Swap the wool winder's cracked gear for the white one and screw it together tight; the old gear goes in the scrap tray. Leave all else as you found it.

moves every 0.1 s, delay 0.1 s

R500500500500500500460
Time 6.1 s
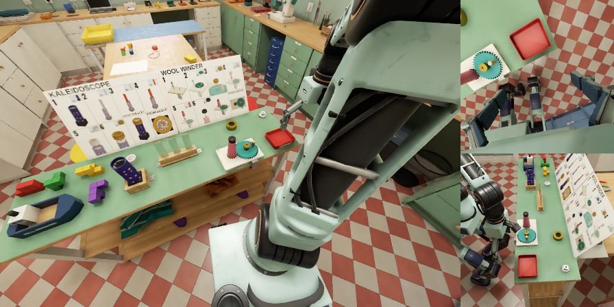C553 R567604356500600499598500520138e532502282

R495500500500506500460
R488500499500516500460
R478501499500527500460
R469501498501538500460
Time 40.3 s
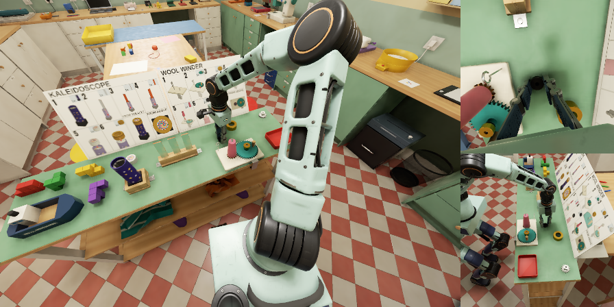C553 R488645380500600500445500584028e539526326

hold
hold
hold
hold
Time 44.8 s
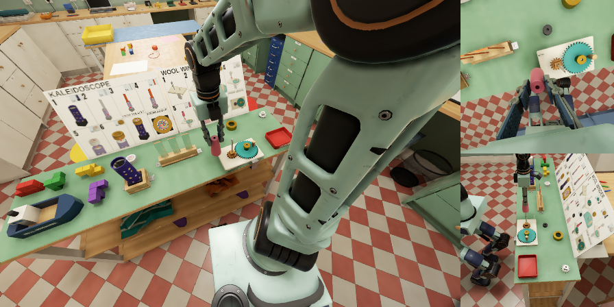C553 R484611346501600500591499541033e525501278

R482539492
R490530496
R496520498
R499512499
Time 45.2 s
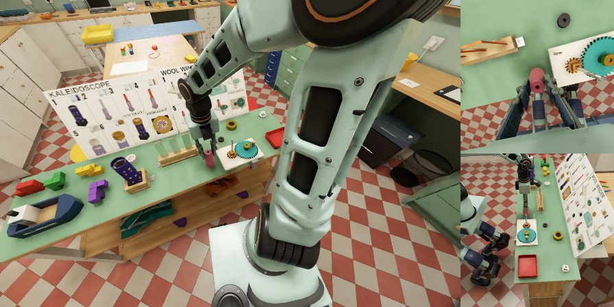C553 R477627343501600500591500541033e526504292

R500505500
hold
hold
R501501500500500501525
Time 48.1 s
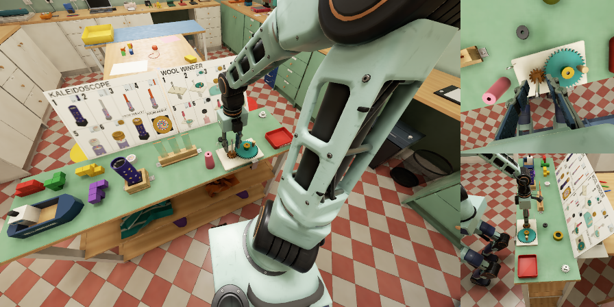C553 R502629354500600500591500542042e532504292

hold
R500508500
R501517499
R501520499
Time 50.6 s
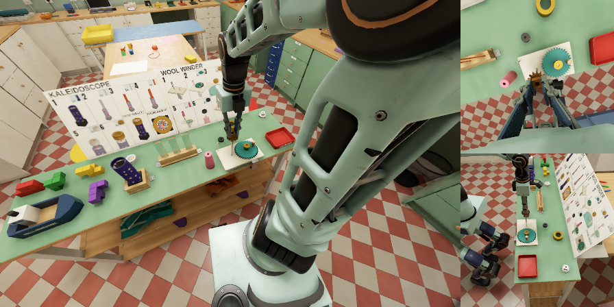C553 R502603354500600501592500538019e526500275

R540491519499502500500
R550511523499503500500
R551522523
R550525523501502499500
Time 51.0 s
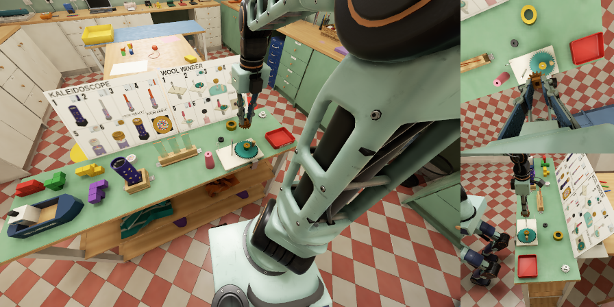C553 R517596360499600499594501535019e528500277

R551526523501503499500e526508524
R552526523
R552526523501502500500
R550526523501502500500
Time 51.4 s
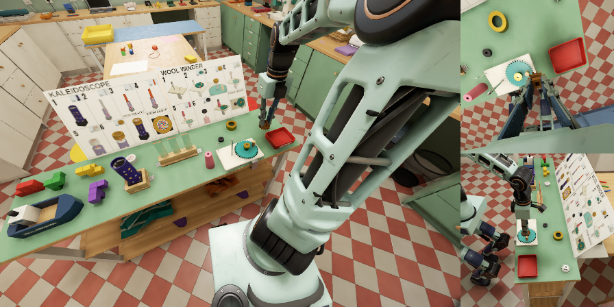C553 R539607370500600499595500532019e539504289

R549527522501502499500
R541532519501502499500
R530536514501502499500
R517531508501502499500
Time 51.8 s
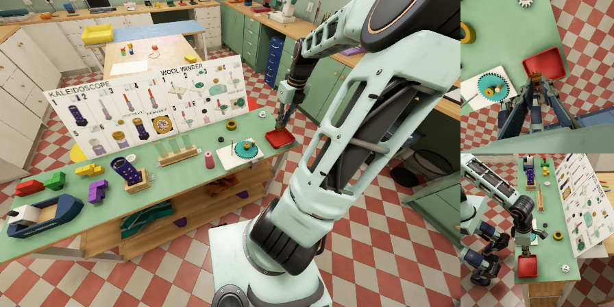C553 R559620379499600499596501529019e551511300

R506522503
R500511501
hold
R500500500
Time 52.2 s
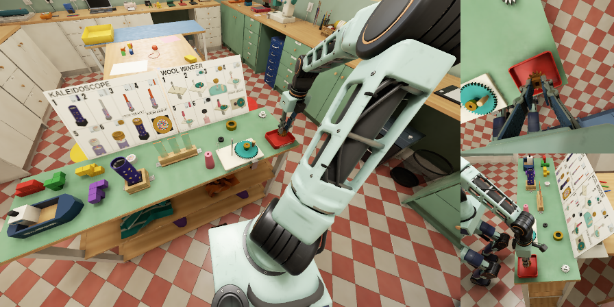C553 R564630381500600500596500528019e555515305

hold
R500501500
R500507500
R500515500
R500519500e507507506
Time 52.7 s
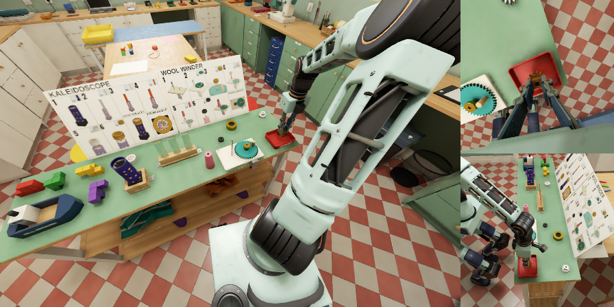C553 R564631381500600500596500528019e555516306

R500519500
R500515500
R499509501
R500504500
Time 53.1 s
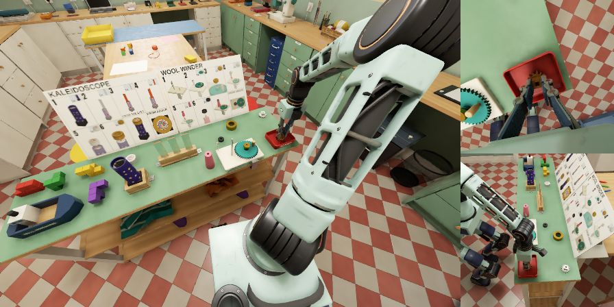C553 R564639381500600500596500528019e558518309

R500502500
hold
hold
R500500500500500500523
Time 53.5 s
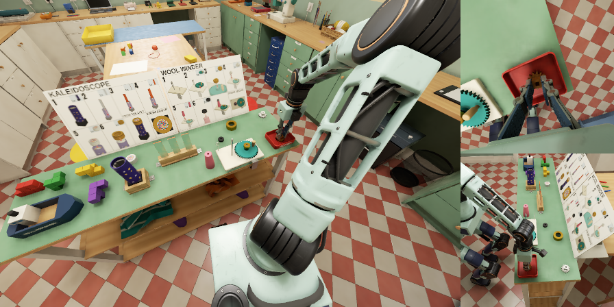C553 R564640381500600500596500528019e558519310

hold
hold
hold
hold
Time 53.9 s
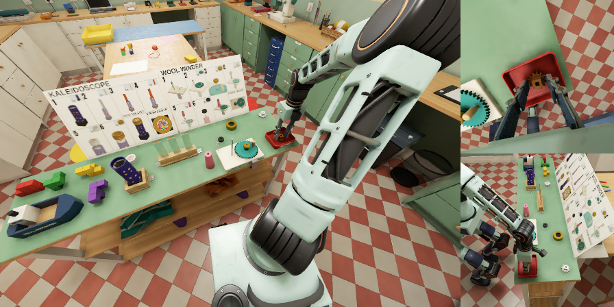C553 R564640381500600500596500528042e558519309

hold
R500496500
R500488501
R498477505500501500500
R495467512500502500500
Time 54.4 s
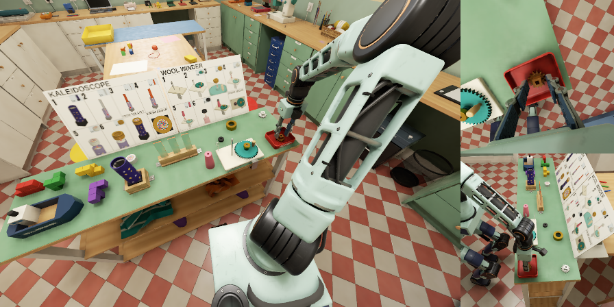C553 R564637381500600500596500527042e557518309

R491469523500503500500
R488480535500504501500
R486495542500504501500
R484505545500504500500
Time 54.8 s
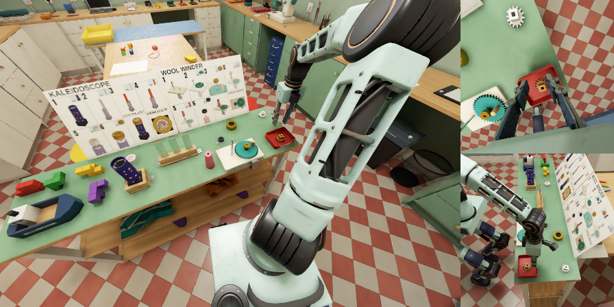C553 R559626393500600500597500523042e554518311

R484510545500504500500
R484511546500504500500
R485512545501504500500
R484512542501504500500
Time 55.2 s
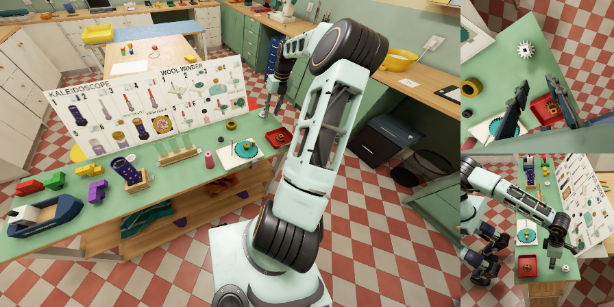C553 R553630413500600499599501517042e552531327

R488509534
R492507525
R495504515
hold
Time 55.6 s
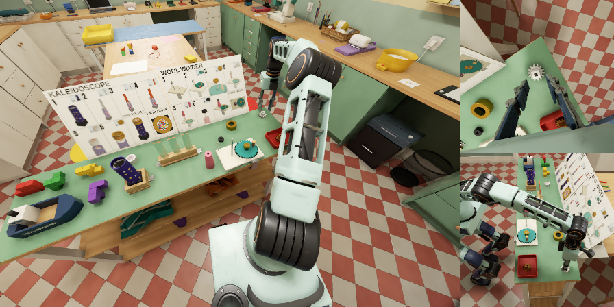C553 R548633426500600499599500514042e547546340

R500500501
hold
hold
R500508502
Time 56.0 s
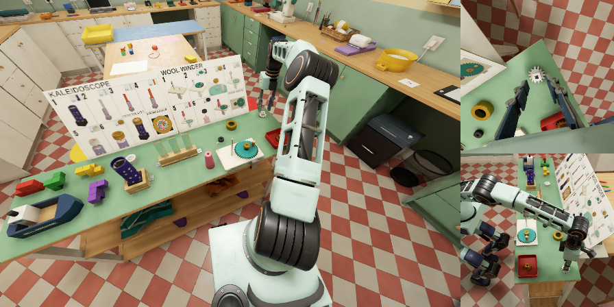C553 R548634427500600500599500514042e546548341

R500515503
R500518502e504508504
R500516501
R500510500
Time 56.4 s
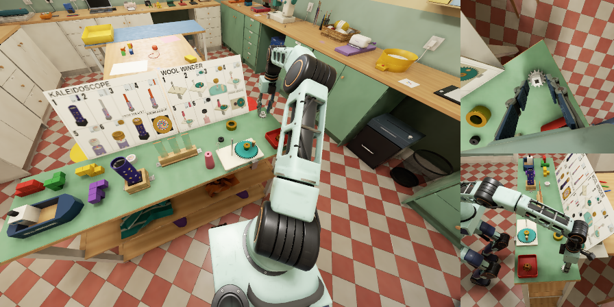C553 R548640428500600500599500514042e547550342

hold
hold
R500500500500500500469
hold
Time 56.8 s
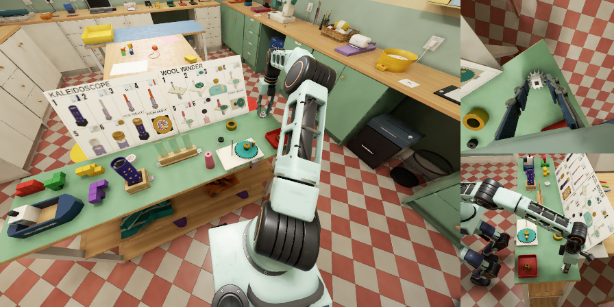C553 R548641428500600500599500514042e547551342

R500500500
hold
hold
hold
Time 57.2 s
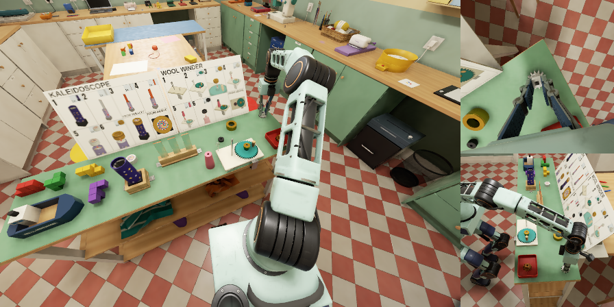C553 R548641428500600500599500514019e547551342

hold
R500500500500500500491
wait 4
R499490499
R498479496
R491468486
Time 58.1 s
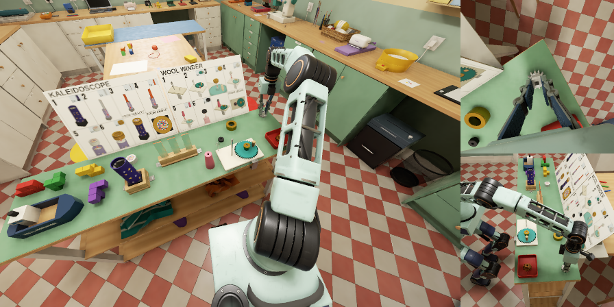C553 R547639427500600500599500514019e547550342

R484465473500499500500
R477468461
R471476453499499500500
R468480450499498500500
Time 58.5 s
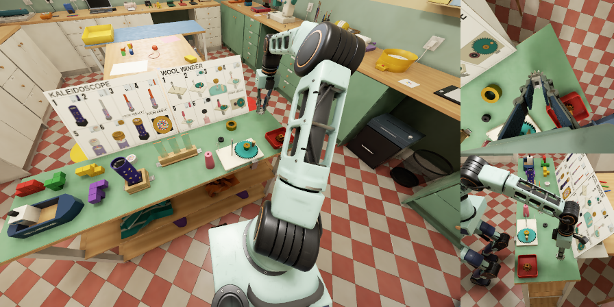C553 R539625414500600501599500515019e546533331

R468480448
R468480447498499500500
R469480449498498500500e489472460
R469481449
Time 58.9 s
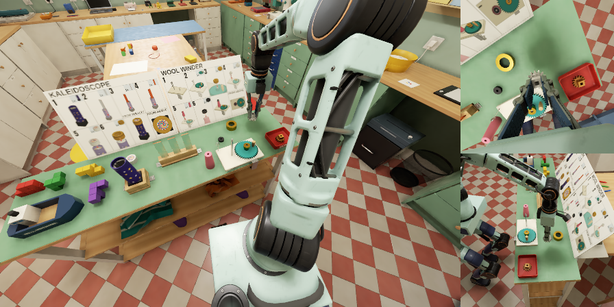C553 R525616392501600501598499517019e540515312

R468480448498498501500
R467480448
R469481450499499500500
R470484452499499500500
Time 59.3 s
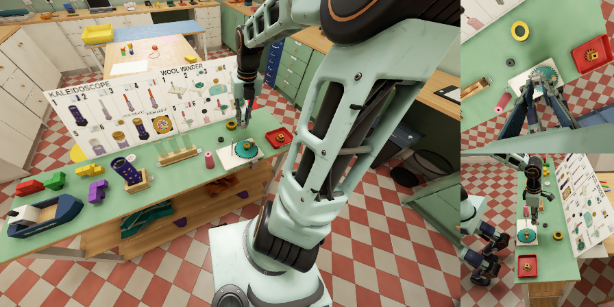C553 R512607369500600501598500519019e533504292

R473490458
R483503474498499501500
R492512488
R497510497
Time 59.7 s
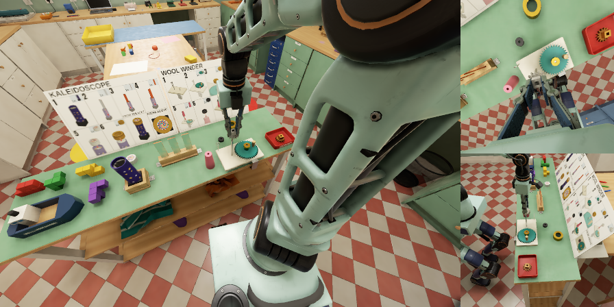C553 R502606354500600500598500520019e526500277

hold
hold
hold
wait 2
R500502500
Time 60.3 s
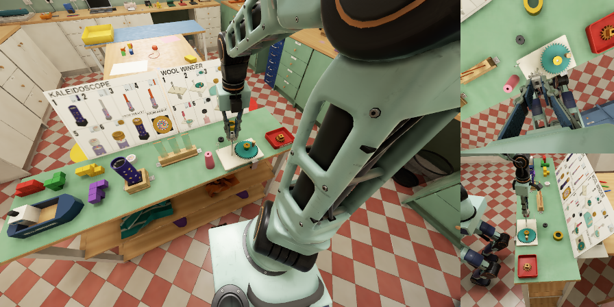C553 R502607354500600500598500521019e526500278

R500504499
R500505499
R500505500
R500506500
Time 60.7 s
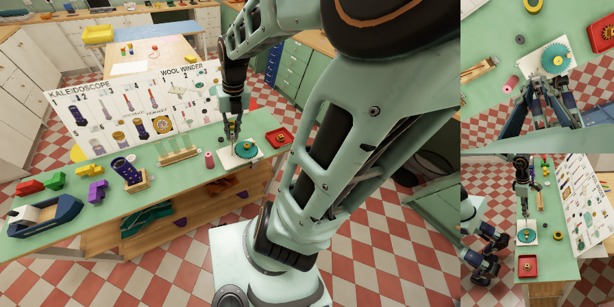C553 R502609354500600500598500521019e526501278

R500506500
R500505500
R500503500
hold
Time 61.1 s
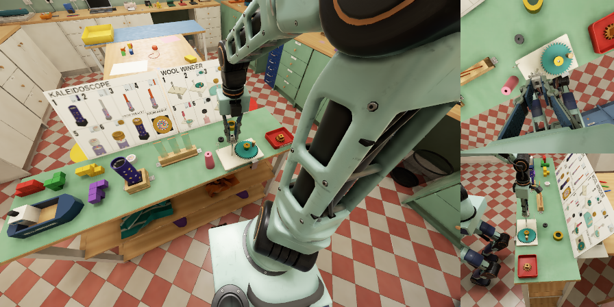C553 R502611354500600500598500521019e526501279

hold
R500508500
R500517500
R500527500
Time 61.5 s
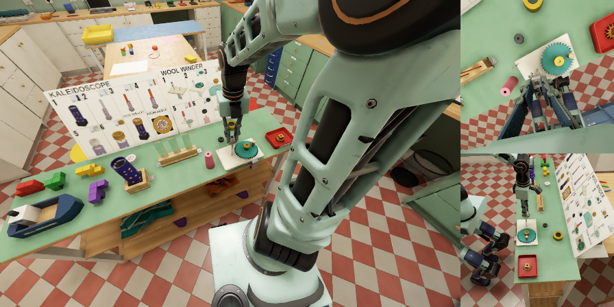C553 R502614354500600500598500521019e527501280

R500534500501500500500
R499536500
R499534500
R500527500
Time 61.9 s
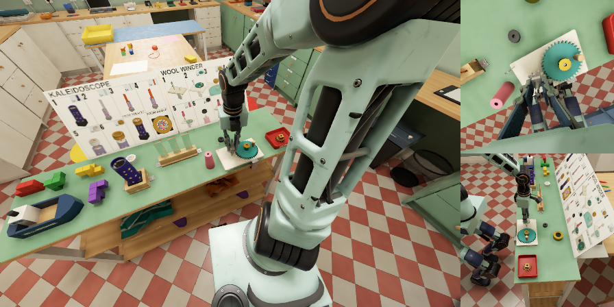C553 R502628353500600499598500521019e529503289

R500519500
R499513500
R499510500
R500506500
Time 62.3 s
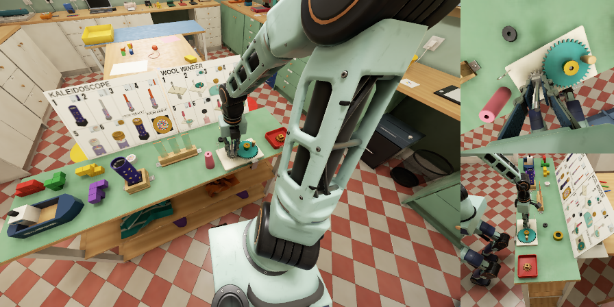C553 R502637353500600500598500521019e530505296

hold
hold
R500500500
hold
hold
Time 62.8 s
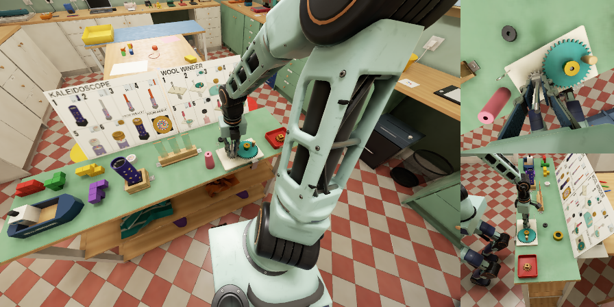C553 R502637353500600500598500521019e530506296

hold
R500500500500500500523
hold
hold
hold
